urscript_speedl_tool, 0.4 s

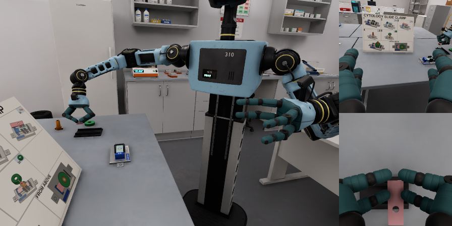R -401 340 801, 7 90 -42, -98 -1 -19, 7, tips 19 -12 107, 19 11 106, -19 16 109, -19 -16 109. L 202 152 421, -99 12 -8, -9 -7 99, 112, tips 19 66 131, 19 -66 131, -19 -66 131, -19 66 131. Base. Camera 1256, 1 32 95, 100 -3 0

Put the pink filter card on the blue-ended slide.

speedl(in_tool([0.162, -0.137, 0.029, 0.02, 0.05, -0.05]), a=5) # right
rq_move(239) # right
set_thumb([0.000, 0.000, 0.000]) # right
set_index([0.000, 0.000, 0.000]) # right
set_middle([0.000, 0.000, 0.000]) # right
set_ring([0.000, 0.000, 0.000]) # right
speedl(in_tool([0.000, 0.000, -0.001, 0.00, 0.00, 0.00]), a=5) # left
rq_move(0) # left
set_thumb([0.000, 0.000, 0.000]) # left
set_index([0.000, 0.000, 0.000]) # left
set_middle([0.000, 0.000, 0.000]) # left
set_ring([0.000, 0.000, 0.000]) # left
set_base([0.000, 0.000, 0.000])
